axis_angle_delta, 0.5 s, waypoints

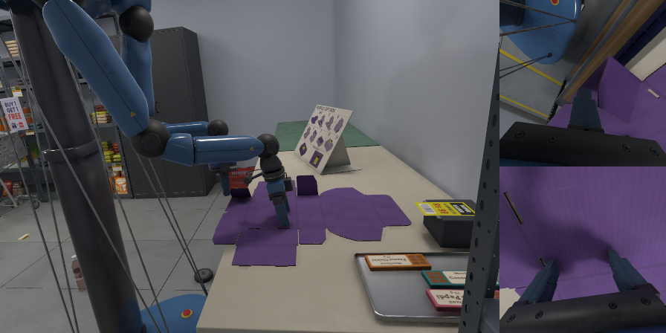R 524 -67 817, 18 -3 -98, 14 99 0, 80. L 332 80 850, 4 -21 -98, 95 30 -3, 0. Base. Camera 460 -880 1222, -4 96 -28, 100 1 -9

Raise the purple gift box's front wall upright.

right position: -0.1 0.0 -1.3; rotation: -0.01 0.23 -0.97 0.7
left position: -1.9 -1.8 -1.6; rotation: 0.01 -0.03 -1.00 20.6
base: 0.0 0.0 0.0
